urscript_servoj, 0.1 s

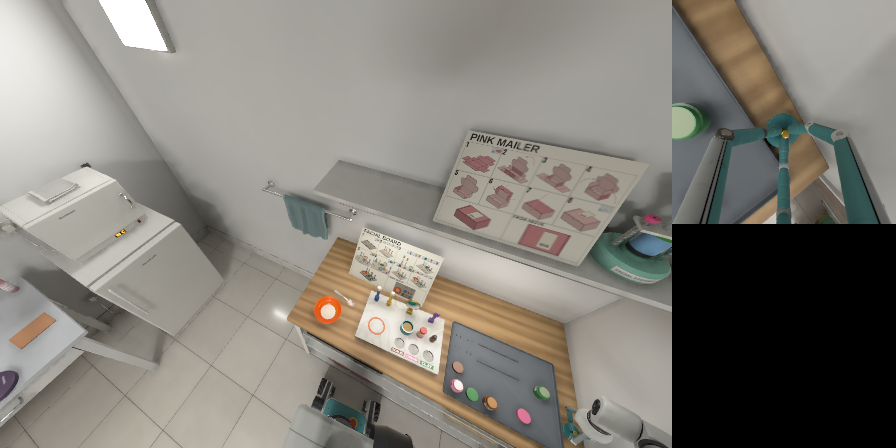R joints 82 84 -119 57 -88 52 -46, 353 -805 27, -2 -29 -96, -91 -40 15, 9, tips 0 -10 198, 11 7 199, -9 5 199. Torso joints 441. Base. Camera 52 14 1165, 62 25 -74, 36 -93 -1
servoj([1.4239, 1.4613, -2.0691, 1.0001, -1.5416, 0.9081, -0.7965])
rq_move(241)
set_thumb([0.000, -0.010, 0.198])
set_index([0.011, 0.007, 0.199])
set_middle([-0.009, 0.005, 0.199])
set_torso([0.441])
set_base([0.000, 0.000, 0.0000])

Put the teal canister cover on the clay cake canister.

servoj([1.5021, 1.5285, -2.0182, 1.0962, -1.6447, 0.9935, -0.8117])
rq_move(255)
set_thumb([0.000, -0.001, 0.195])
set_index([-0.001, -0.001, 0.194])
set_middle([0.002, -0.001, 0.195])
set_base([0.000, 0.000, 0.0002])
